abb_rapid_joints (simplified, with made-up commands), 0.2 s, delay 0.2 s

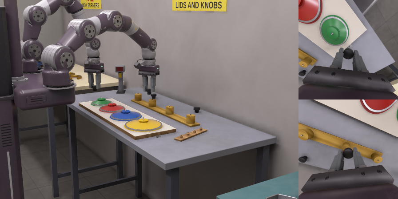R joints -16 50 15 58 0 56 -13, 565 -48 98, 1 0 -100, -49 87 0, 31. L joints 0 11 35 109 0 25 33, 376 189 95, 1 0 -100, -55 83 0, 31. Torso joints 623. Base. Camera -452 -1682 512, 51 83 -24, 85 -53 -1
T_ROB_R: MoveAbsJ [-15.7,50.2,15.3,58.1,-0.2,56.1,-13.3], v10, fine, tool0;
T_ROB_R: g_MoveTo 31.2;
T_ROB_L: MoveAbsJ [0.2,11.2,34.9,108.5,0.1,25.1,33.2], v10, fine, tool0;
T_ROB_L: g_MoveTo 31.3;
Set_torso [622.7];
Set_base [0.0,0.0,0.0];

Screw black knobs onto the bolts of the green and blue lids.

T_ROB_R: MoveAbsJ [-15.7,50.0,15.4,58.4,-0.2,56.0,-13.3], v40, fine, tool0;
T_ROB_R: g_MoveTo 21.4;
T_ROB_L: MoveAbsJ [0.2,11.0,34.9,108.7,0.1,25.1,33.2], v40, fine, tool0;
T_ROB_L: g_MoveTo 21.4;
Set_base [-9.4,-3.8,0.0];
